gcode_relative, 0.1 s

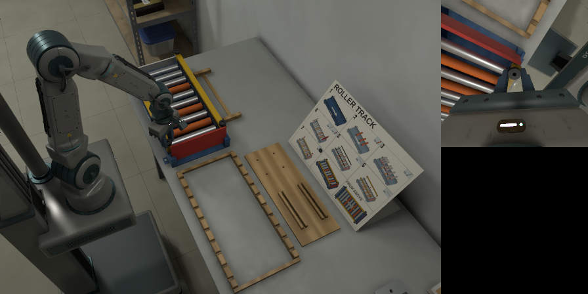R 363 62 908, 0 0 -100, -84 -55 0, 26. Base. Camera 187 -786 1967, 25 56 -79, 91 -41 0

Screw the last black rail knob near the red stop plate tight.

G91 G1 X0.0 Y0.0 Z0.0 A0.0 B0.1 C-12.2 S19.2
